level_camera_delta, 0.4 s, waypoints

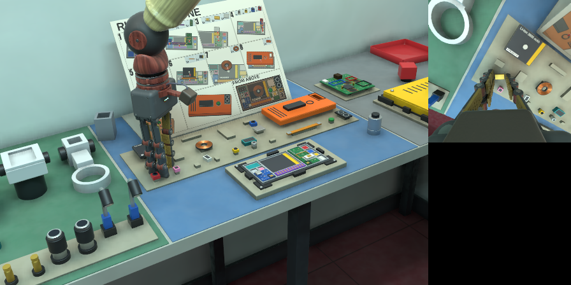R -139 524 868, 0 100 -1, 45 1 89, 29. Camera 545, -3 48 87, 100 6 0

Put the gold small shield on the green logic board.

R500500500500500500493
